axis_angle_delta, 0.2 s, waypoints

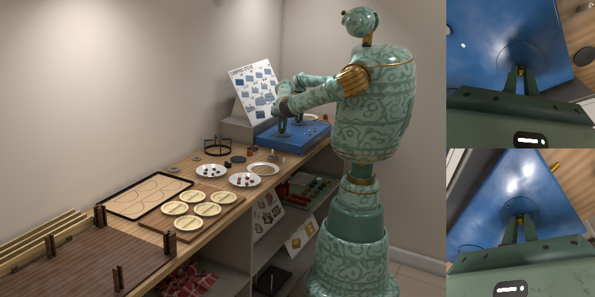R 397 -300 942, 0 0 -100, -61 -79 0, 15. L 423 -98 942, 0 0 -100, 77 64 0, 15. Base. Camera -264 2016 1706, 40 -84 -37, -90 -43 0

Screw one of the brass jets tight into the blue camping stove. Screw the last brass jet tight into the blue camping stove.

right position: 0.0 0.1 0.0; rotation: 0.00 0.00 -1.00 29.5; gripper: 0.7
left position: 0.1 0.1 0.1; rotation: 0.02 0.01 -1.00 29.5; gripper: 0.7
base: 0.0 0.0 0.0
